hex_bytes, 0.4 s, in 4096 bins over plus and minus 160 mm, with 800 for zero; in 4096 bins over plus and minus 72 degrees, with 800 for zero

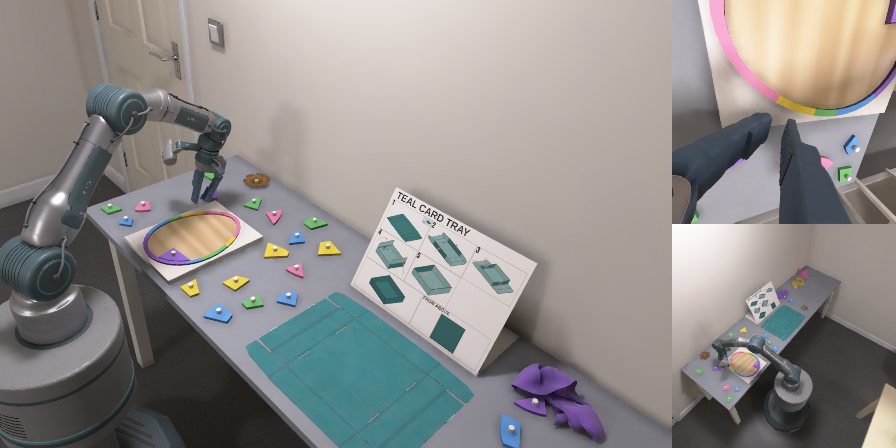R -398 955 1471, -27 95 -15, -84 -31 -44, 17. Base. Camera 1768, 3 57 82, 100 -5 0

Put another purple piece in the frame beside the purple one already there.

41E5727E97F38047FDCF0800800800
